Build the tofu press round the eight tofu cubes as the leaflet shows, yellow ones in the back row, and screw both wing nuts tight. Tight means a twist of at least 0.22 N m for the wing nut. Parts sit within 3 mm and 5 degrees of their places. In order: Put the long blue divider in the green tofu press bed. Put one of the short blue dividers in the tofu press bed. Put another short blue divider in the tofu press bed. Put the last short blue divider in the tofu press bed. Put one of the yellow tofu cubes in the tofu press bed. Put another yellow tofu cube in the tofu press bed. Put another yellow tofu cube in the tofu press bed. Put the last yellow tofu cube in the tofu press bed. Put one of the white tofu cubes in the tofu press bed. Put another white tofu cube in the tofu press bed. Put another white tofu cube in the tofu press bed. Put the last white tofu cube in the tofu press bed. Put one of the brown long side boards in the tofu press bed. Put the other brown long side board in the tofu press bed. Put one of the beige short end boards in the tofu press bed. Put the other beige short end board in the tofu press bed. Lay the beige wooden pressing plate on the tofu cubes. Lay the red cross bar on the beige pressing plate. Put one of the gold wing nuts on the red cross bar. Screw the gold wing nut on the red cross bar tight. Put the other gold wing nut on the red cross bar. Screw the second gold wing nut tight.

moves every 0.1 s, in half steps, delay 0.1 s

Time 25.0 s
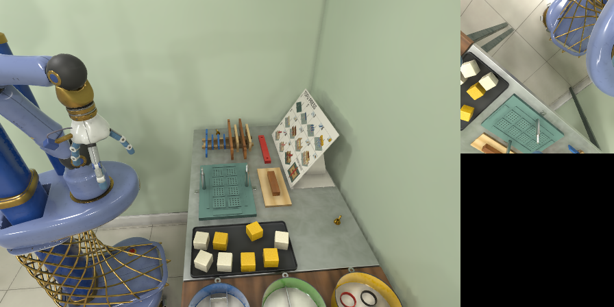C537 R412611389499600500466499594142t500418647i571541647m429541647e337561417

hold
R500494500
R500482500e500482500
R500466500e500464500
R500452500e500454500
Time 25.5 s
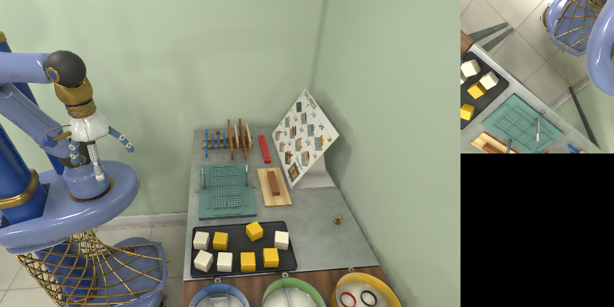C537 R412608389499600500466499594142t500418647i571541647m429541647e337560417

R500446500e502456500
R500450500e502456500
R500454500e502456500
R500458500e500456500
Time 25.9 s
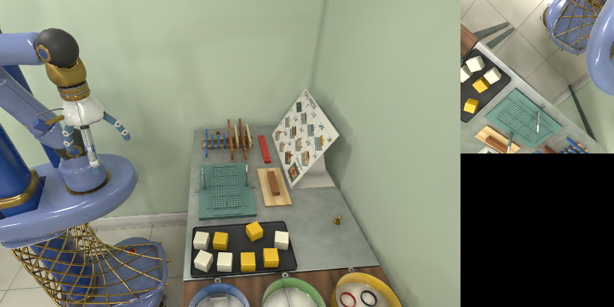C537 R412597389499600500466499594142t500418647i571541647m429541647e337551417

R500460500e500456500
R500468500e498456500
Re498472500
hold
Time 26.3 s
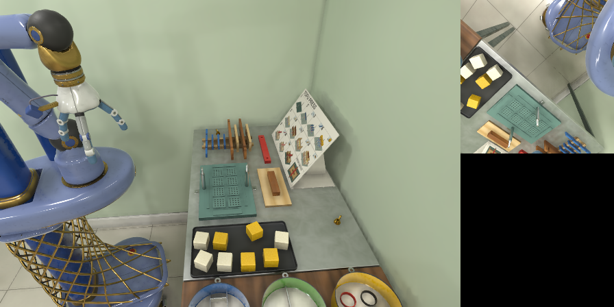C537 R412590389499600500466499594142t500418647i571541647m429541647e337541417

R500500500
hold
hold
hold
B505502495
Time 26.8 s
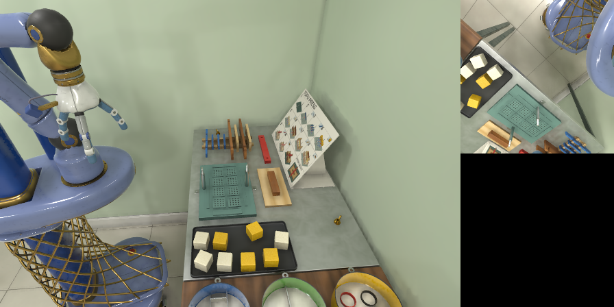C537 R412590389499600500466499594142t500418647i571541647m429541647e337540417

B514507486
B525512475
B534517465
B541519458
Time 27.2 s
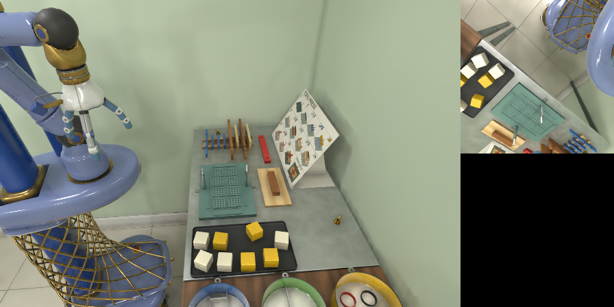C537 R415590392499600500471499596142t500418647i571541647m429541647e340540422

B545521454
B546521454
B544520456
B538518461
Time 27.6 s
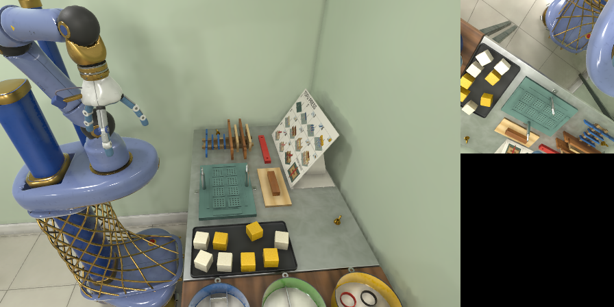C537 R424590397499600500484499599142t500418647i571541647m429541647e353540436

B530515469
B520510480
B509504491
hold
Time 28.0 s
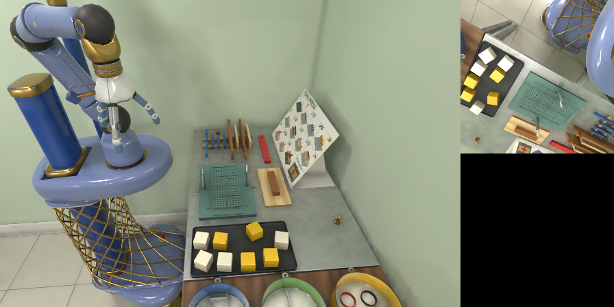C537 R429590400499600500492500600142t500418647i571541647m429541647e363540445

hold
hold
hold
hold
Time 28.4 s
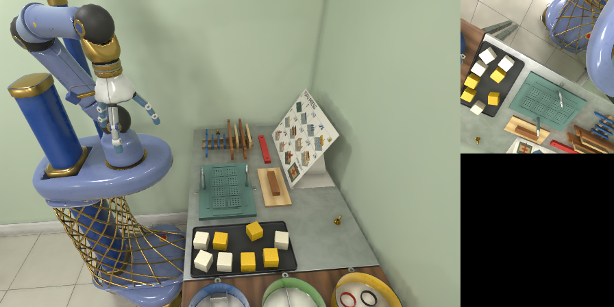C537 R429590400499600501492499600142t500418647i571541647m429541647e364540446

hold
hold
R506512521500506500500t500503500i498499500m502499500
R509526543500514500500t500508500i493496500m507496500
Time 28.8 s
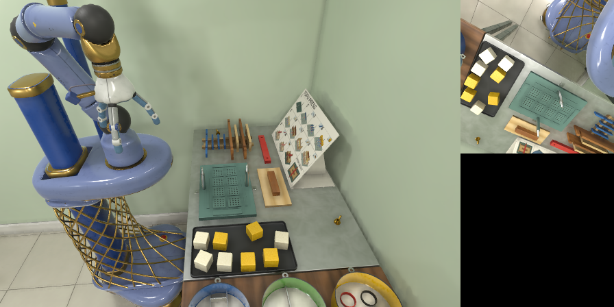C537 R429590400499600501492499600142t500418647i571541647m429541647e364540446

R514536560500520500500t500512500i490494500m510494500
R516542568500522500500t500511500i491495500m509495500
R519546572500522500500t500508500i491495500m509495500
R518546574502522501500t500506500i491495500m509495500
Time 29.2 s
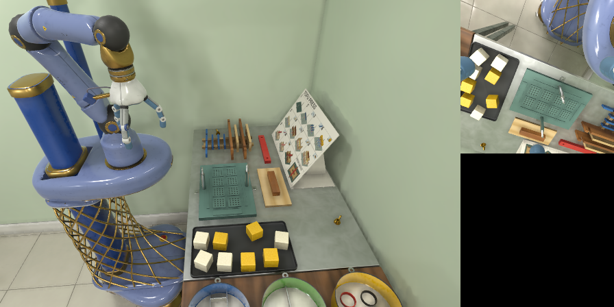C537 R432598412499600500506500600123t500431647i560535647m440535647e360541449

R518546574502524501500t500505500i491495500m509495500
R518546574502524499500t500505500i491495500m509495500
R518546574502524499500t500506500i491495500m509495500
R518544574502522499500t500507500i491494500m509494500
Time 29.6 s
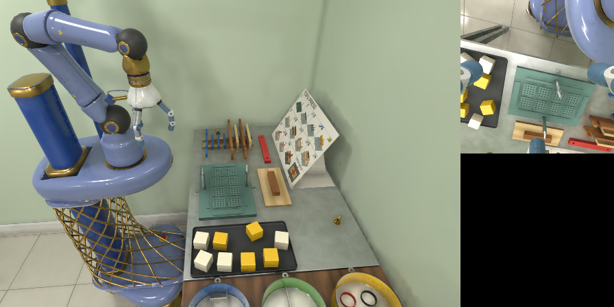C537 R436608428498600500523501597103t500438647i550529647m450529647e359541452

R519544573502522499500t500508500i490494500m510494500
R518546574502524499500t500508500i490494500m510494500
R518546574502524499500t500508500i490494500m510494500
R518544574502524499500t500508500i489494500m511494500
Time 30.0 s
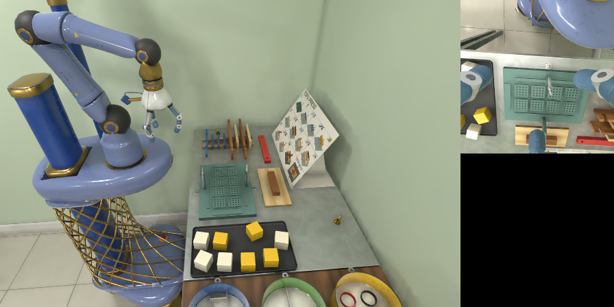C537 R439617441498600500537501593082t500446647i540523647m460523647e361540455

R519544573502522499500t500509500i489494500m511494500
R519546573502522499500t500511500i489494500m511494500
R519546573502522499500t500512500i489493500m511493500
R518546574502524499500t500513499i490494499m510494499
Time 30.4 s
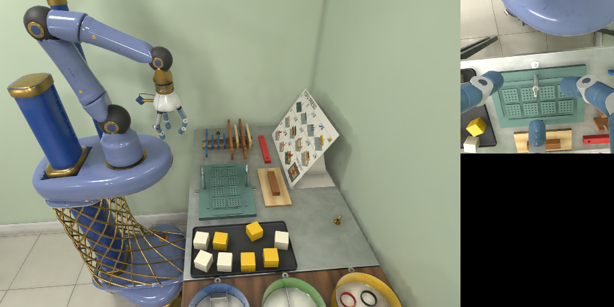C537 R442626456497600500552502585057t500456647i528516647m472516647e367538457

R518544574502524499500t500513499i494497499m506497499
R520544575502524499500t500513500i496498500m504498500
R520544575502522499500t500511500i498499500m502499500
R520546575502522499500t500505498i490494496m510494496
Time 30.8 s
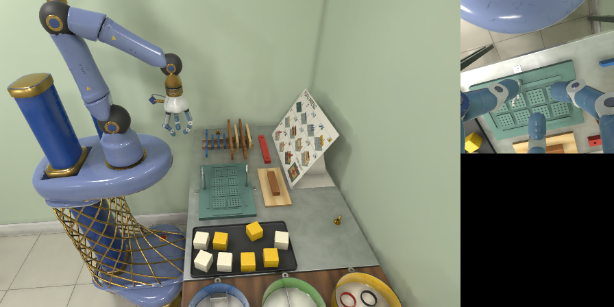C537 R446636472496600499566503575033t500472646i519511647m481511647e377535459

R519546573502524499500t500501500i499499500m501499500
R519544573502524499500t500504499i495497498m505497498
R520544575502522499500t500513496i489493494m511493494
R518546576502522499500t500502501i503502501m497502501
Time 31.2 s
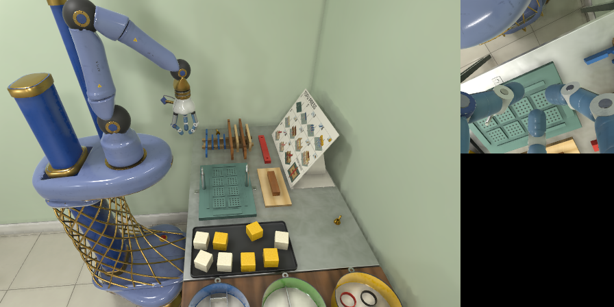C537 R450647489496600499579504561020t500479646i514508645m486508645e392534464

R520546575501524498500
R520544575501524498500
R520544577502522499500t500497501
R520546575502522499500
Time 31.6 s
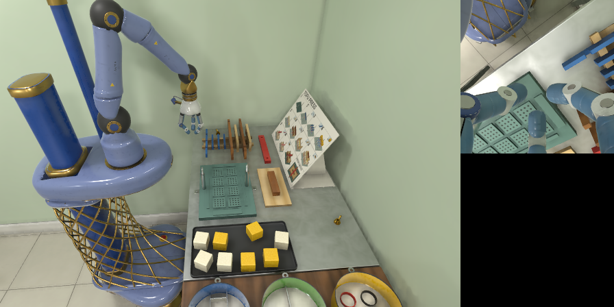C537 R454656504496600499588504547023t500480647i517510646m483510646e408536470

R520546575502524499500
R518546576500524500500
R520546575500522500500
R520546575502522499500
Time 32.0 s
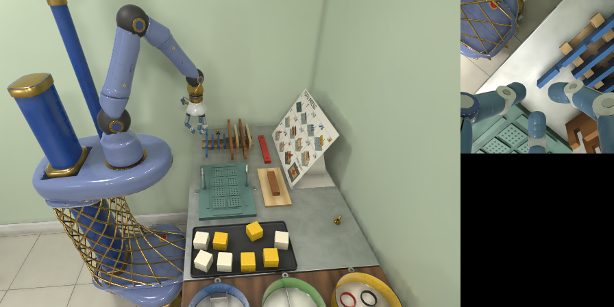C537 R457666519495600498595505531025t500479647i518510646m482510646e422541480

R520546575501524498500
R520546575499524498500
R519548573500522500500
R520548567502520499500
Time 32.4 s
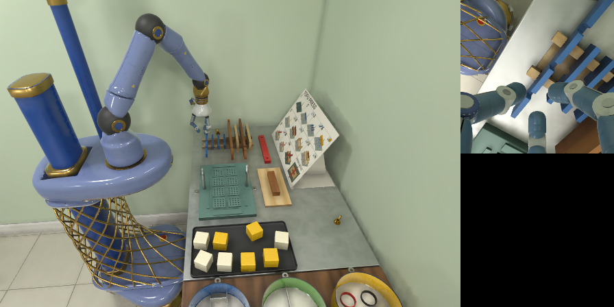C537 R461676535495600498599505514025t500479647i518510646m482510646e431550493

R514548546501514498500
R506546521
R503530503
hold
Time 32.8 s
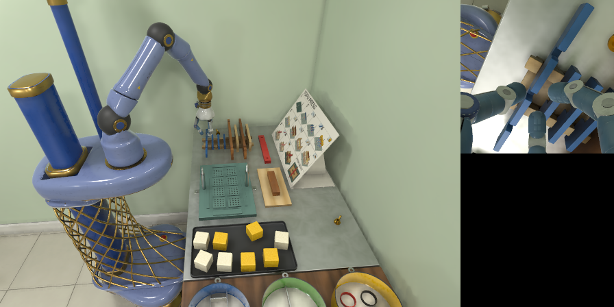C537 R463686543495600499600505506025t500479647i518510646m482510646e436558502

R502500499
hold
hold
hold
R502514501501500502500
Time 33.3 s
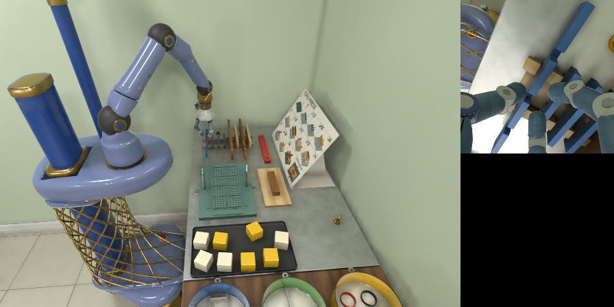C537 R464686542496600499600504506025t500479647i518510646m482510646e436559503

R504530501
R504536501501500502500
R502530499
R499518498
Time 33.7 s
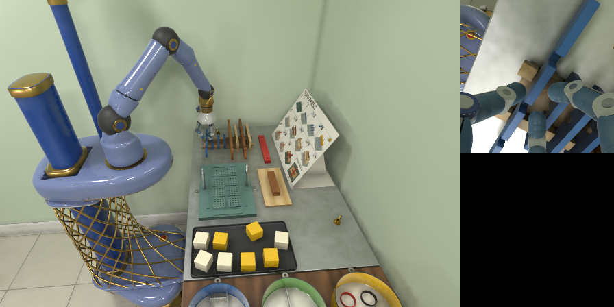C537 R464692543494600499600506506025t500479647i518510646m482510646e439563505

hold
hold
Rt500503500i498499500m502499500
Rt500506500i496498500m504498500
hold
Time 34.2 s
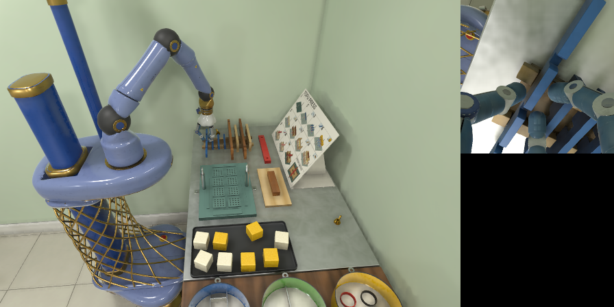C537 R464694543495600499600506506025t500480647i518510646m482510646e440564505

Rt500506500i496498500m504498500
Rt500506500i496498500m504498500
Rt500501500i496497500m504497500
Ri496497500m500499500
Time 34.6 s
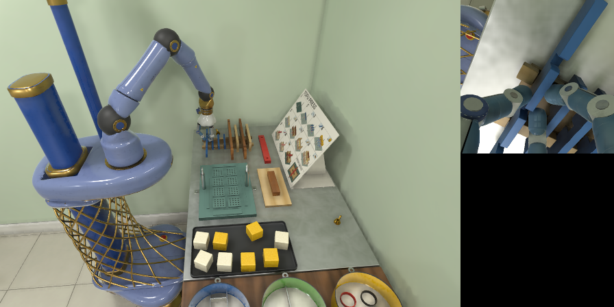C537 R464693543495600499600506506015t500486647i514509647m486508647e440564505

Ri495496500
Ri495496499
Rt500505498i496497498m505497498
Rt500511495i491494494m511494495
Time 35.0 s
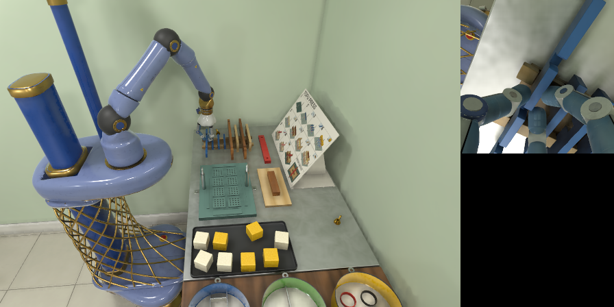C537 R464693543495600499600506506013t500484648i510507648m487508647e440564505

Rt500515492i486491490m516491491
Rt500515492i485490489m515490490
Rt500515493m512491492
Rt500514493i488490491
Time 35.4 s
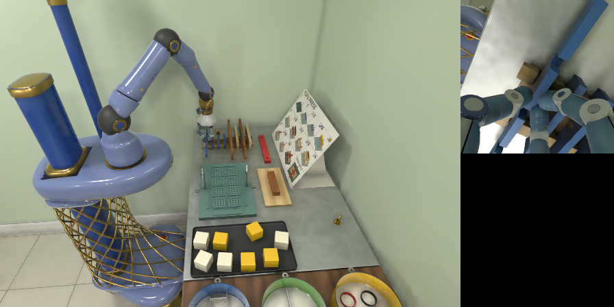C537 R464694542495600499600506506005t500487647i506506645m493506644e440564505

hold
Ri489490492
R500496500
R500476500
R500458494
R509458464
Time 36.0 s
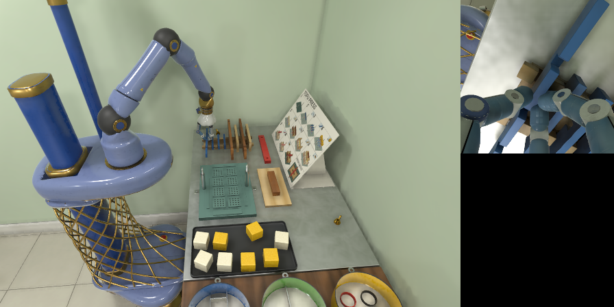C537 R464692543494600499600506506004t500487647i506506645m494506644e439563505

R521470432
R530482409498500501500
R530490401498500499500
R531494399
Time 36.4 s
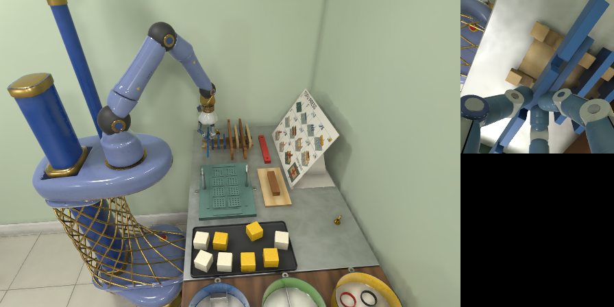C537 R468685531495600499600505506004t500487647i506506645m494506644e439557496

R531494399498500499500
R531496399
R531494399498500499500
R531494399
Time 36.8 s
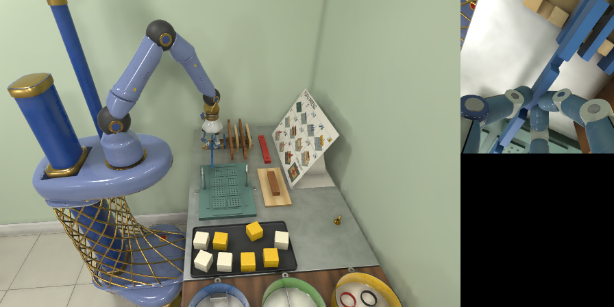C537 R474684510496600499600504506004t500487647i506506645m494506644e441553485

R531494397498500499500
R531494399
R531496399498498499500
R531496399
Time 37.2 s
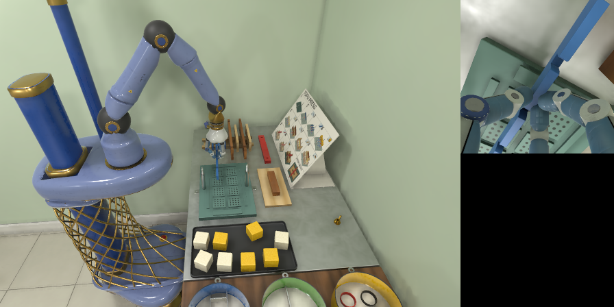C537 R481683489496600498600504506004t500487647i506506645m494506644e442551473

R531496399498500499500
R530498403
R526502412497500497500
R518518443
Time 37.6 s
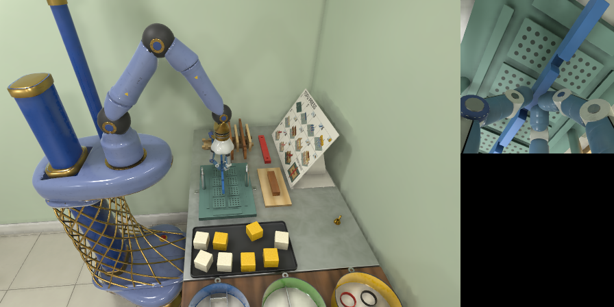C537 R486682470497600498600503507004t500487647i506506645m494506644e444552462

R508532477
R501526498
R500510500
R498500501500500500500
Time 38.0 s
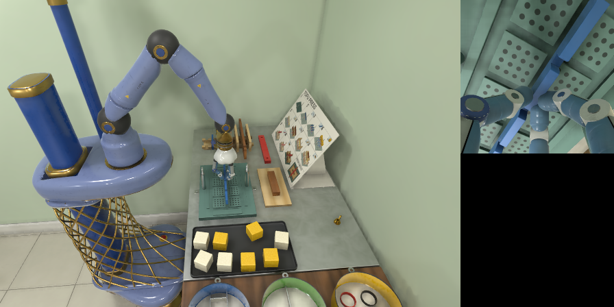C537 R490687460498600497600502507004t500487647i506506645m494506644e448555459

hold
hold
R500502500501500504500
R501506498502500508500
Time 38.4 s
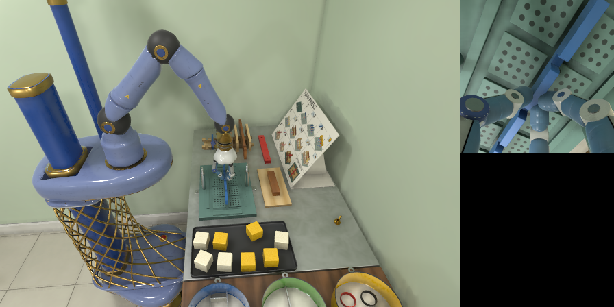C537 R489687460498600497600502507004t500487647i506506645m494506644e448555459

R501512498
R502516499
R498514501
R500510500500498500500
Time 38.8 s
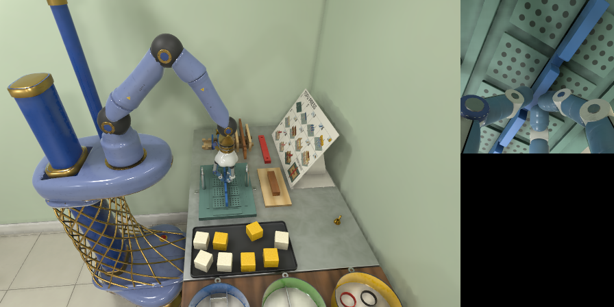C537 R489690460494600498600506507004t500487647i506506645m494506644e450558458

R500506500
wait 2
Rt500511495i492492495m508493495
Rt500504498i497497498m503498498
Rt500499500i501500500m499500500
Rt500499500i501501500m499501500
Rt500498500i502501500m498501500
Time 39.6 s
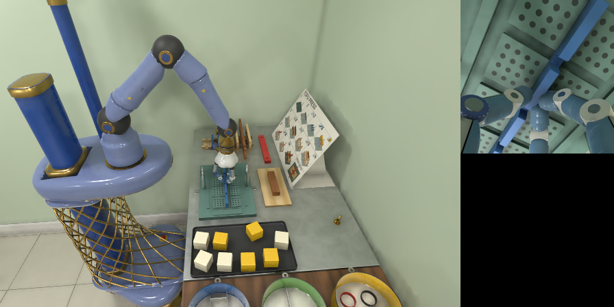C537 R489691460494600498600506508007t500485647i506507645m493507645e451558458

Rt500498500i502501500m498501500
Rt500495499i507503500m494502500
Rt500495499i509503500m492502501
Rt500497499i508502501
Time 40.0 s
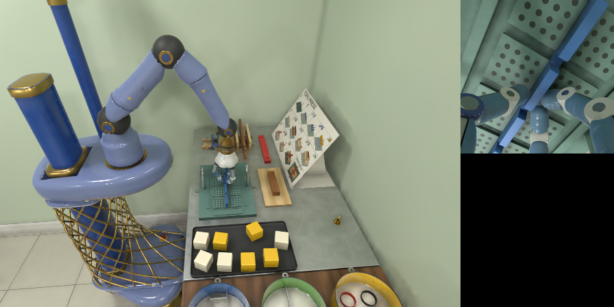C537 R489691460494600498600506508014t500482647i510509645m490508645e451558458

Rt500499500
Rm497501501
hold
Ri501500501
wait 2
R500476500
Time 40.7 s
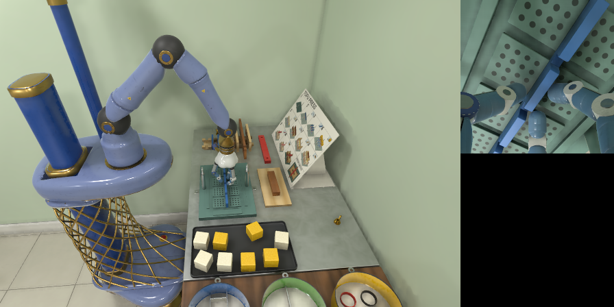C537 R489691460494600498600506508024t500480646i517510647m483510646e451558458

R498454507
R490454542
R483470583
R478486611501502502500
